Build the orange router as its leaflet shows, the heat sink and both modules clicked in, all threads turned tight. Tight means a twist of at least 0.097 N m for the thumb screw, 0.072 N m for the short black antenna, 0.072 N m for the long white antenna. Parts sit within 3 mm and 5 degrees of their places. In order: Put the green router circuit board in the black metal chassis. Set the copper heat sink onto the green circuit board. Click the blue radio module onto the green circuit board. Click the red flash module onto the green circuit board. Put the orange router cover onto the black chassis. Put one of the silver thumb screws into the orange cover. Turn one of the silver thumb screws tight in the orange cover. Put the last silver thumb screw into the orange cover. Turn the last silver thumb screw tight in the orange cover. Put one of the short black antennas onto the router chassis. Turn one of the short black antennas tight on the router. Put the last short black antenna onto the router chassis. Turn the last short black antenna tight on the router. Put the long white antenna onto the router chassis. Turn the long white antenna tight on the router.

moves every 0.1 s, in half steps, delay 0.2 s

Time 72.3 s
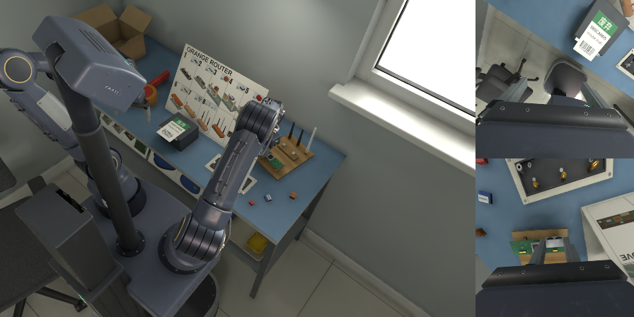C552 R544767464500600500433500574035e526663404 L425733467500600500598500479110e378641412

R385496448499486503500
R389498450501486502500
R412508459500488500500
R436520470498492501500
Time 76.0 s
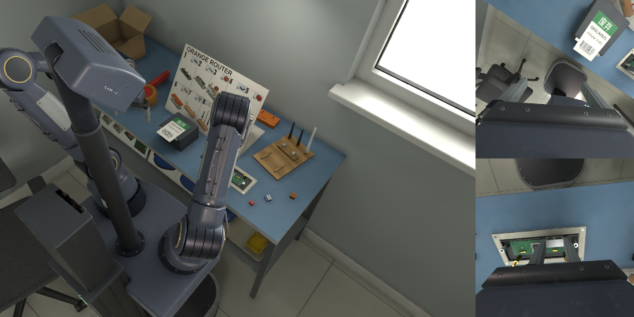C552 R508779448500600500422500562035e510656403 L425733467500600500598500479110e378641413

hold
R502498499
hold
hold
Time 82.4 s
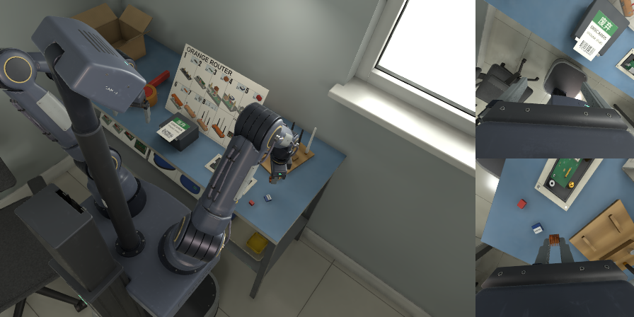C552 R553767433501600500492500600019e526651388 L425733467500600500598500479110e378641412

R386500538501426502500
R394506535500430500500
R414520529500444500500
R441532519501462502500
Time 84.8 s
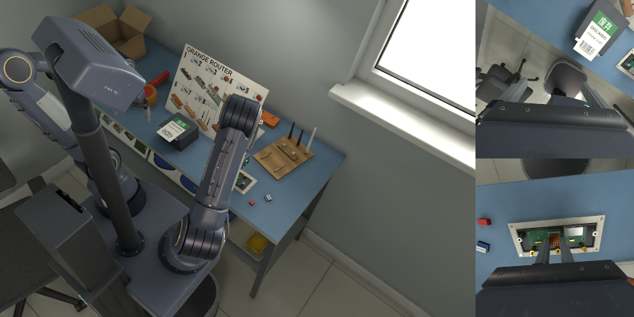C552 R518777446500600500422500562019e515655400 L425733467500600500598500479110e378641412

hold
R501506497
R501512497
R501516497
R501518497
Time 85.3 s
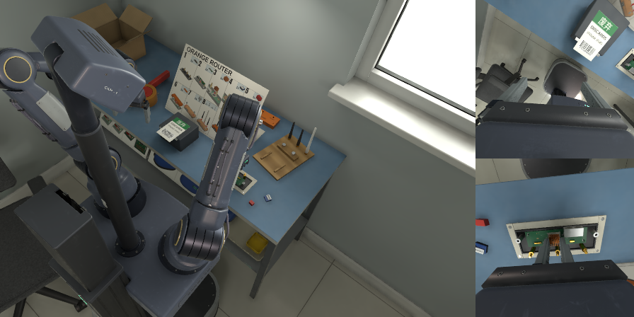C552 R518778446500600500422500562019e515656401 L425733467500600500598500479110e378641413

R501518497
hold
R501512497
R501506497
R501500497
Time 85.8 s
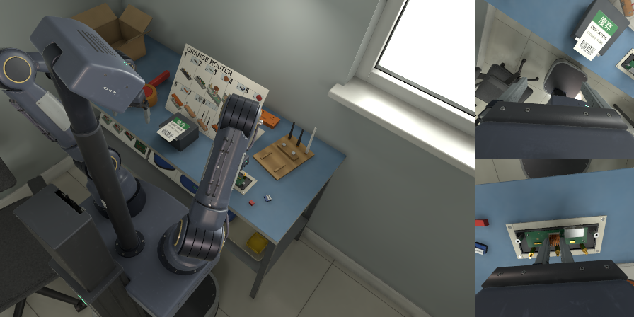C552 R518779446500600500422500562019e516656401 L425733466500600500598500479110e378641413

R501496497
R501494497
hold
R499496498
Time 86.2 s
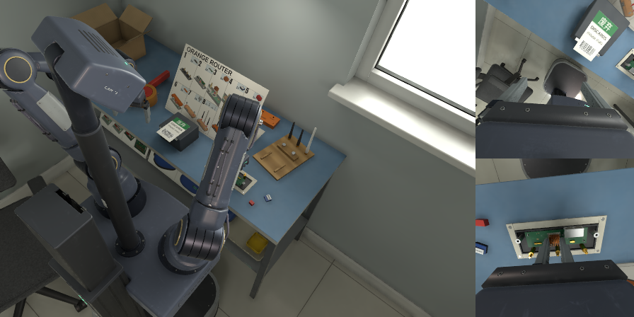C552 R518778446500600500422500562019e515656401 L425733467500600500598500479110e378642413

hold
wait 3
R501502497
hold
R501504497500500500510
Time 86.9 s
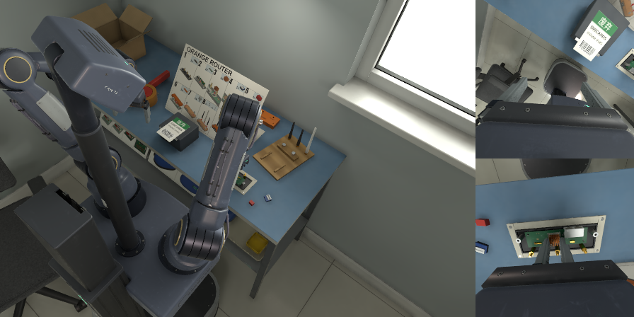C552 R518778446500600500422500562019e515655401 L425732467500600500598500479110e378641412

R499502498500500500505
hold
hold
hold
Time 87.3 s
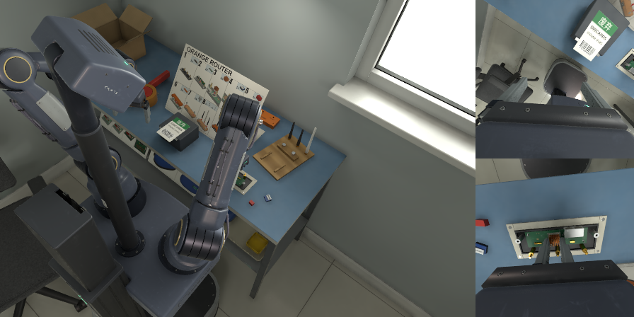C552 R518779446500600500422500562019e515656401 L425732467500600500598500479110e378641412

hold
R502498499
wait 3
R499482498
R504462495502498499500
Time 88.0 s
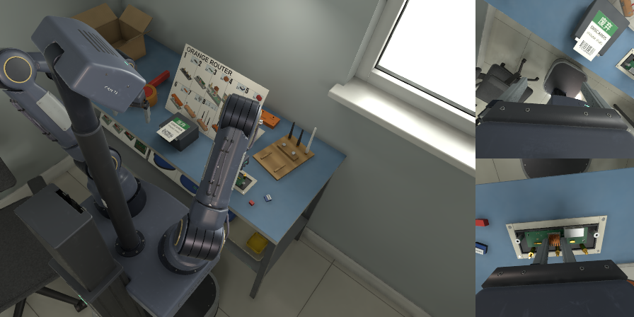C552 R518779446500600500422500562024e515656401 L425733467500600500598500479110e378641412

R521450481500482500500
R547448465500462500514
R576464444500440500500
R595484429500422500500
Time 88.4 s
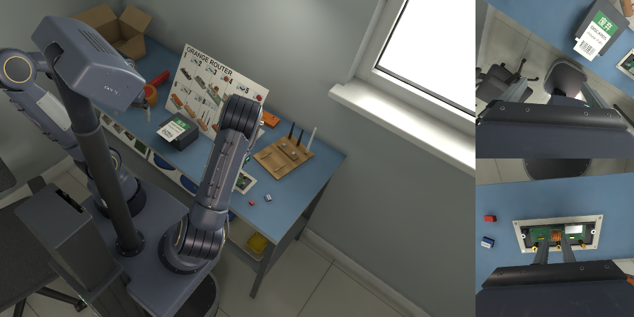C552 R520772445501600500419500558024e517652396 L425733467500600500598500479110e378641412

R603496424498416501500
R599502429500418500500
R587504436500428500500
R566508450499444498500
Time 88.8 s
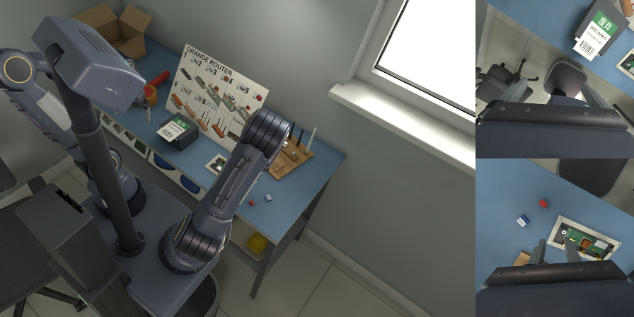C552 R538767431500600500400500509038e531649381 L425732467500600500598500479110e378641412

R538514471499466498500
R519518485500484500500
R504512495
hold
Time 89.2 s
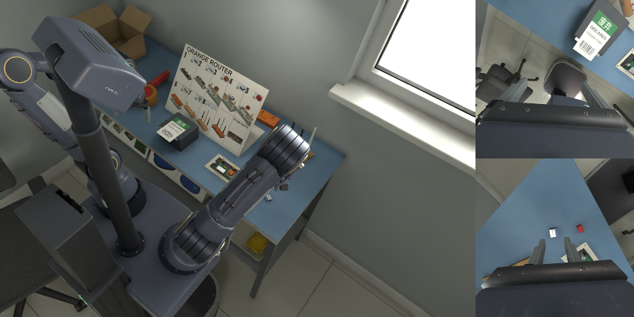C552 R553770421500600500405500468038e540651372 L425732466500600500598500479110e378641412

hold
hold
R499512498
R497526499500498500500
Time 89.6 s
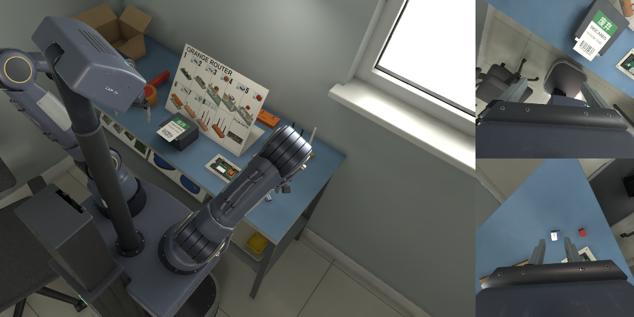C552 R554771420500600500406500466038e541652372 L425732467500600500598500479110e378641412

R496538498
R496542498
R498534497
R499524498
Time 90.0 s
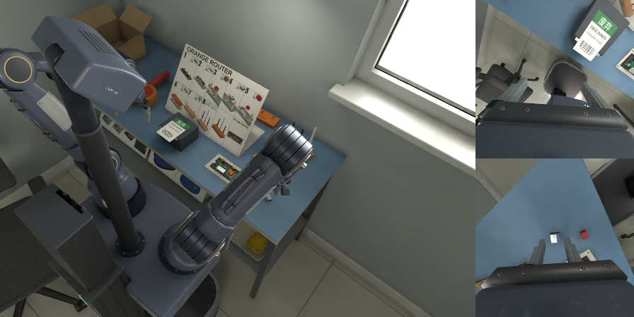C552 R553776420500600500406500465038e542654375 L425732467500600500598500479110e378641413

R500512500
hold
hold
hold
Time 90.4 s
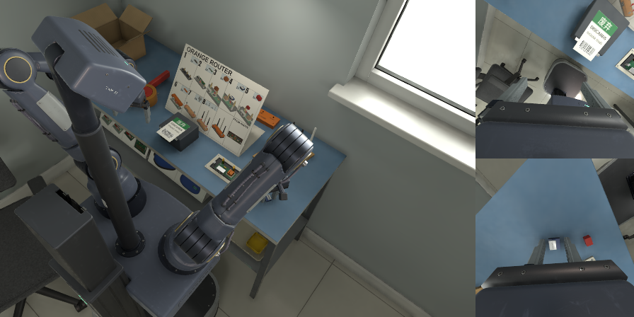C552 R553782420500600500406500465038e544657379 L425732467500600500598500479110e378641412

R501498497499498498500
R501498497499496498462
R499498498500498500500
hold
hold
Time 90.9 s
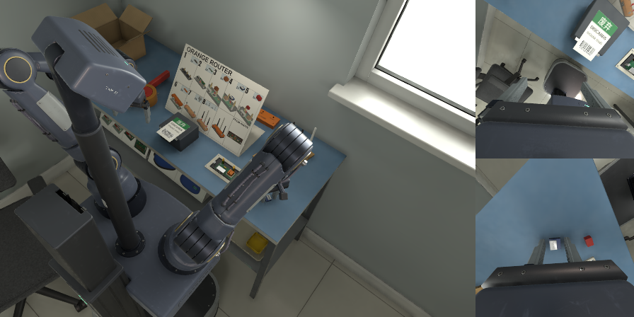C552 R553782420500600500407500464038e544657379 L425732467500600500598500479110e378641412

hold
hold
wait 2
R502484499
R500464500500502500500
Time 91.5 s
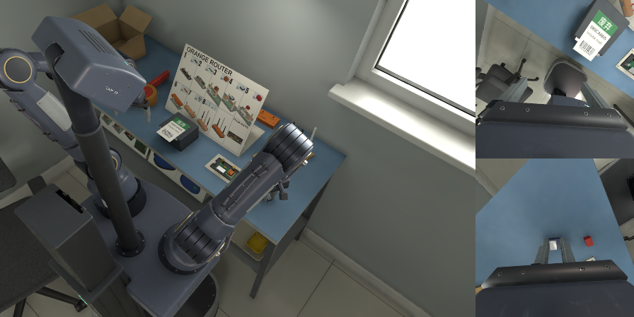C552 R553782420500600500407500464022e544657379 L425732467500600500598500479110e378641412

R492442503500518500500
R484430508500536500500
R474446515500560500500
R468470521500578500500
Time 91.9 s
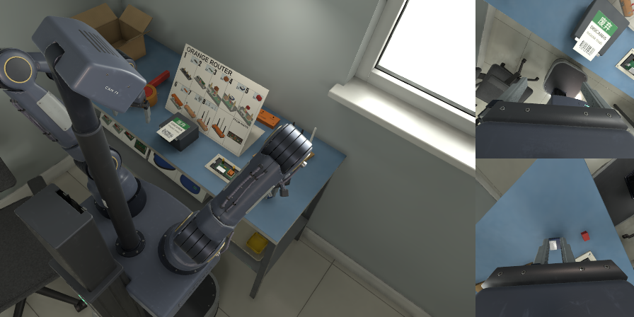C552 R553775421500600500405500469022e541654375 L425732466500600500598500479110e378641412

R465490523500586500500
R465496523500590500500
R464498521500588500500
R465496520500586500500
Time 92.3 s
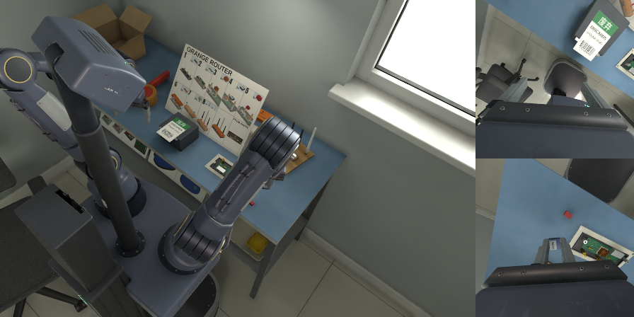C552 R547767425500600500402500521022e533649376 L425733467500600500598500479110e378641413

R465496520502588499500
R465498520502588499500
R464498521501588502500
R465496523501588502500
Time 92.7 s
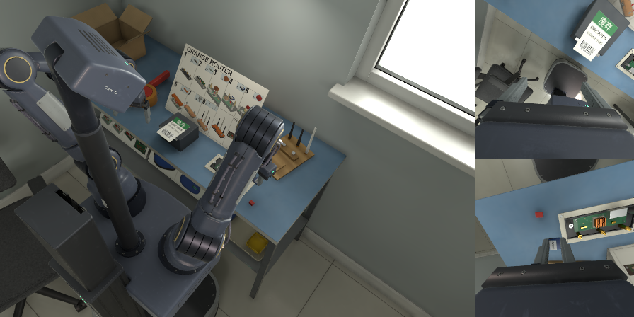C552 R539767430500600500435501576022e524647383 L425732467500600500598500479110e378641413

R466496522500588500500
R464498521500588500500
R466502522502584499500
R468508521502580499500
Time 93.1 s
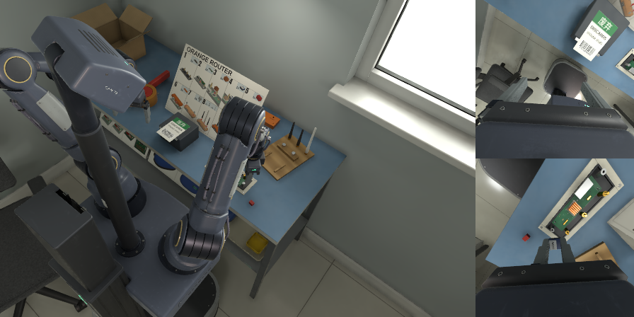C552 R532767435500600500497500600022e514647389 L425733467500600500598500479110e378641413

R474522515500566500500
R480534510501550502500
R492538505501528502500
R497534499
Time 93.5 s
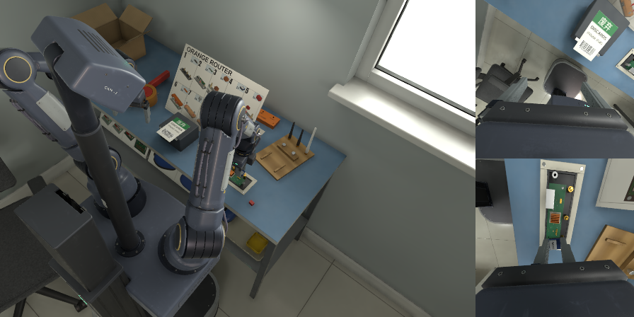C552 R525769439500600500552500586022e504649396 L425733467500600500598500479110e378641413

R499524498
R501516497502500499500
R499508498
hold
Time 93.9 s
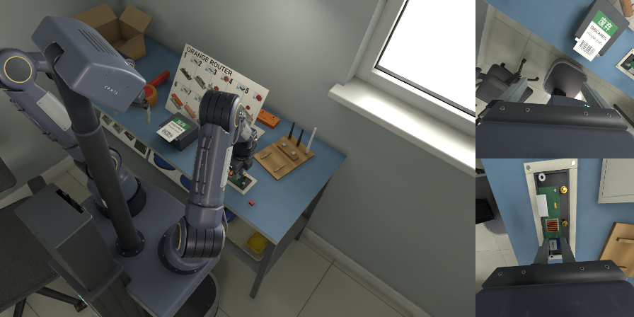C552 R524776440500600500562500579022e503653401 L425733467500600500598500479110e378641412

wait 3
R501500497
hold
R501504497
R501508497
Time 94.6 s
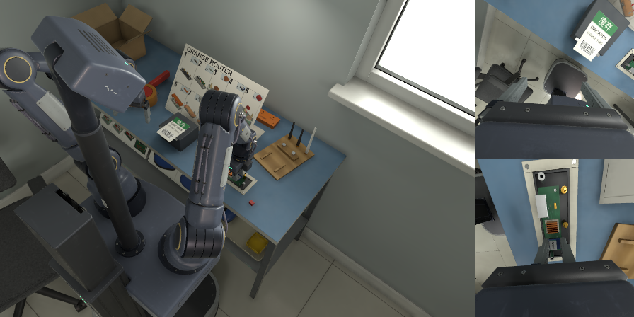C552 R524778440500600501562500578022e503653402 L425733467500600500598500479110e378641412

R501510497
R499510498
R499506498
hold
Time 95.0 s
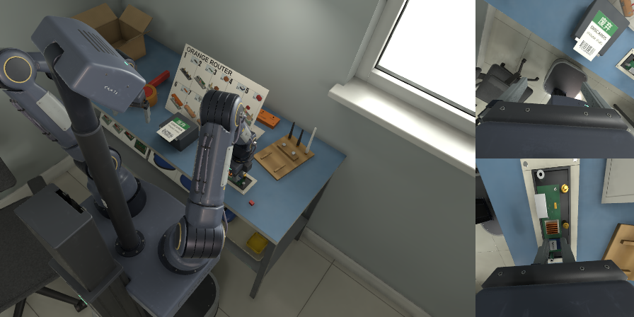C552 R524779440500600501562499578022e504654403 L425732467500600500598500479110e378641412

R499506498498500501500
hold
hold
R501504497
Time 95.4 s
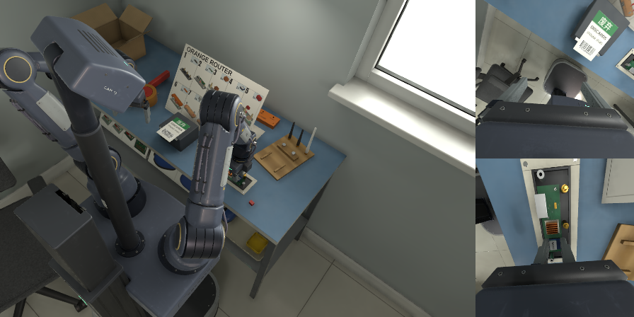C552 R524779440500600500562500579022e503655403 L425733467500600500598500479110e378641413

R502502496
hold
R502500499
hold
R498498501
R496498500
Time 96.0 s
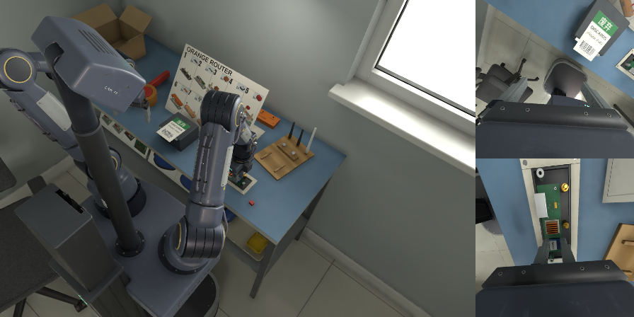C552 R524780440500600500562500578022e504655403 L425733467500600500598500479110e378641413

hold
R498500497
R498500494
R501498494
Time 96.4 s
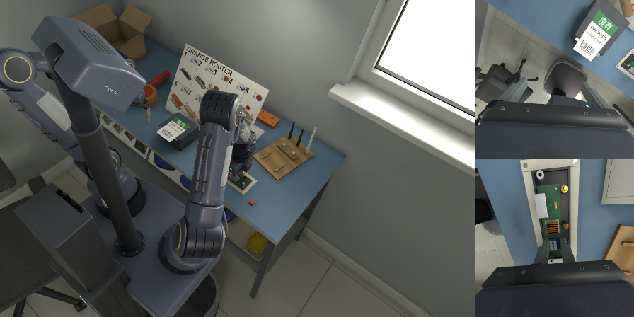C552 R523779441500600500562500579022e503655403 L425732467500600500598500479110e378641412

R503498493
R504500495
R503500498
hold
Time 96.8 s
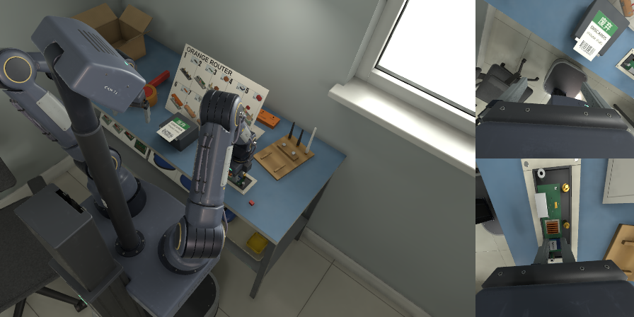C552 R523779440500600500562500579022e504655403 L425733467500600500598500479110e378641412

R498498501
R498500501
R499504498
hold
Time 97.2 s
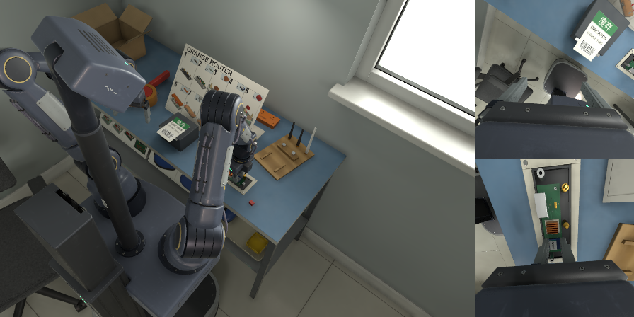C552 R524779440500600500562500578022e504655403 L425733467500600500598500479110e378641412

hold
R501506497
R501512497
R501516497
R501518497
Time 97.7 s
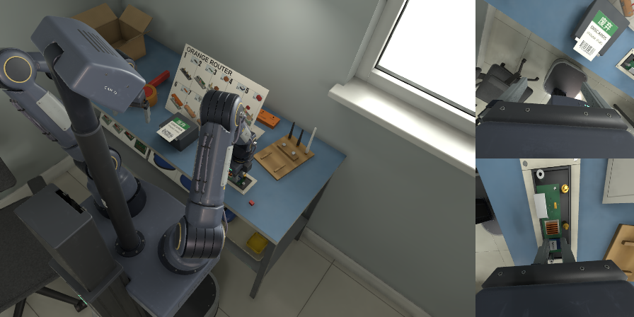C552 R524780440500600500562500578022e504655403 L425733467500600500598500479110e378641413

R499518498
hold
R501512497
R501506497
R501500497
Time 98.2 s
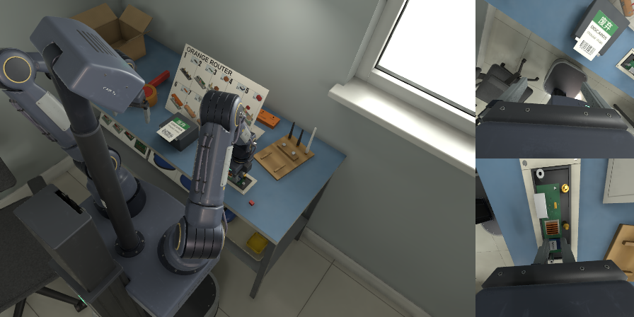C552 R524780440500600500562500578022e504655404 L425733466500600500598500479110e378641413

R499496498
R499494498
hold
hold
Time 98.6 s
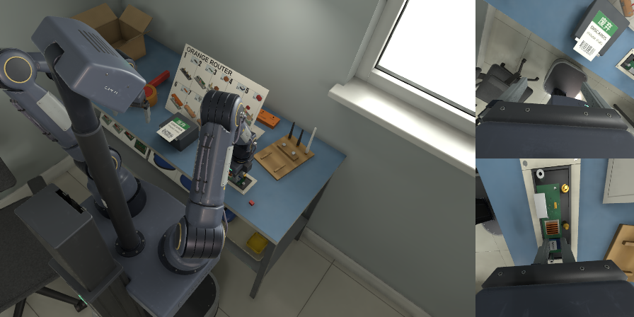C552 R524780440500600500562500578022e504655403 L425733467500600500598500479110e378642413

R501496497
hold
hold
hold
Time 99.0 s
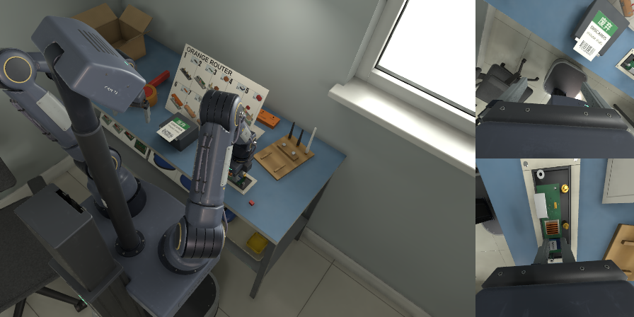C552 R524779440500600500562500578022e503655403 L425732467500600500598500479110e378641412

R499502498
hold
R500504500
R502504499500500500510
R501502497500500500506
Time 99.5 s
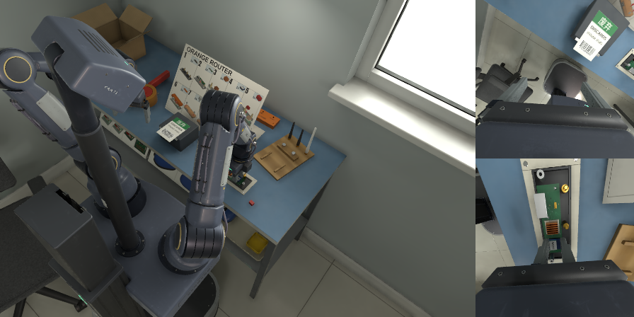C552 R524780440500600500562500578022e503655403 L425732467500600500598500479110e378641412

hold
hold
hold
hold
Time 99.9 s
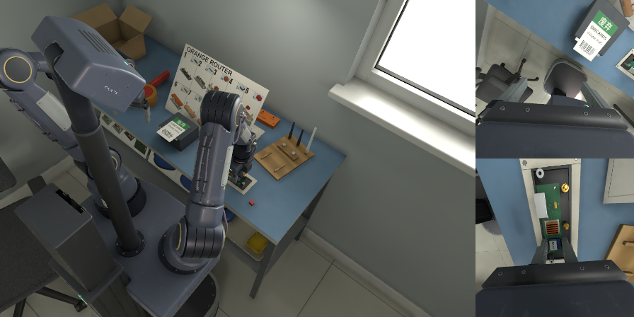C552 R524780440500600500562500578028e504655404 L425733467500600500598500479110e378641412

R499482498
R501464497502496499500
R507456486502478499500
R515458469500458500506
R525470453498434501500
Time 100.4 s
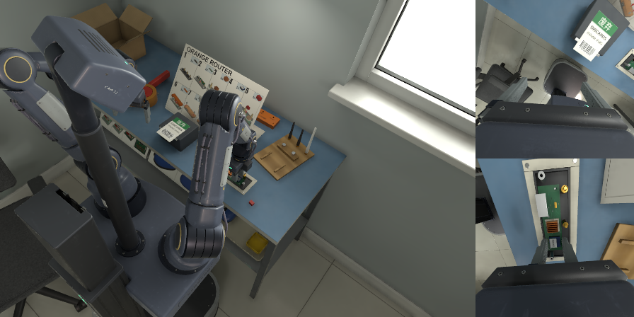C552 R524776440500600500561500579028e503653401 L425733467500600500598500479110e378641412

R527484447500418500500
R531490442500410500500
R530492440500408500500
R530492443500410500500
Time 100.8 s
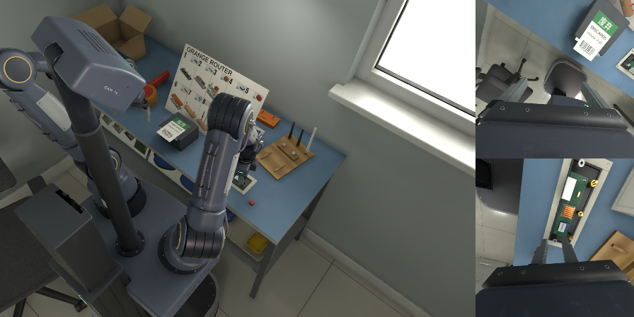C552 R528770432500600500521500598033e510647391 L425733467500600500598500479110e378641413

R527492447500418500500
R525494453499428498500
R518500462499444498500
R511510476498466501500
